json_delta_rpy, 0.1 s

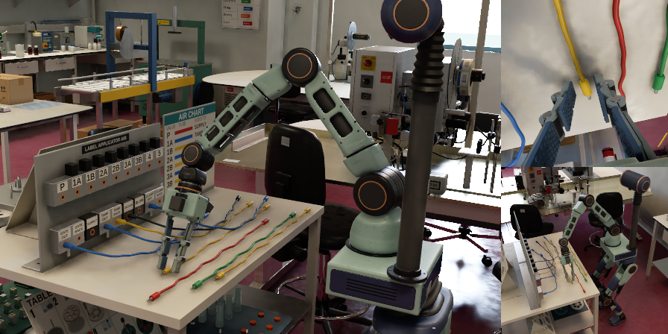R 492 230 25, 1 46 -89, -100 1 0, 30. Base. Camera -333 1477 678, 42 -87 -26, -89 -45 3

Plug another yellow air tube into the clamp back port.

{}
